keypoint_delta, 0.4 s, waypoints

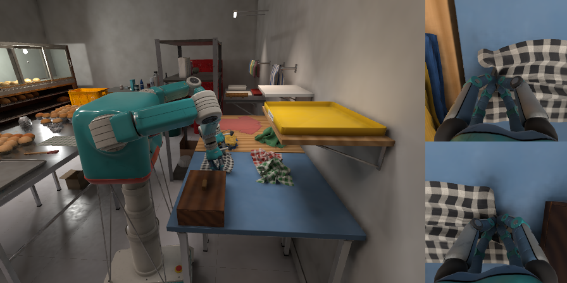R 21 543 954, 25 97 -3, -75 17 -63, 1, tips 0 -7 123, 10 0 123, 0 8 123, -7 0 120. L 43 544 1164, 24 97 -3, 60 -18 -78, 2, tips 0 7 123, 7 0 122, 0 -8 123, -8 0 123. Base. Camera 567, -1 38 93, 100 2 0

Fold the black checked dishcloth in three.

R533502497468508499474503505t500531474i462500462m500462461r531500470 L533502496470508508475503501t500470475i464500463m500538461r540500461 B500500500
